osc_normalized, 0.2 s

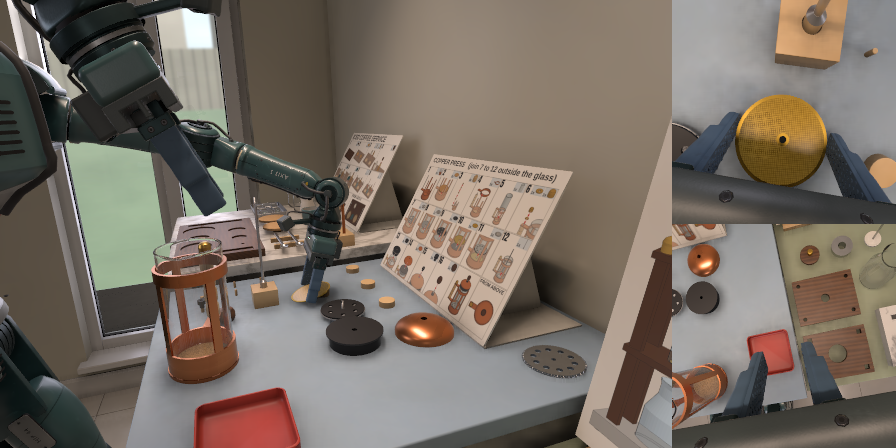R 362 -289 308, 44 0 -90, 1 -100 0, 34. L 536 158 20, -30 3 -95, 11 99 0, 85. Base. Camera 367 -678 367, 26 93 -24, 96 -29 -6

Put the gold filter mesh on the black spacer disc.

[0.000, 0.000, 0.000, 0.000, 0.000, 0.000, 0.37, 0.001, -0.006, 0.087, 0.000, -0.015, 0.118, -0.48, 0.000, 0.000, 0.000]
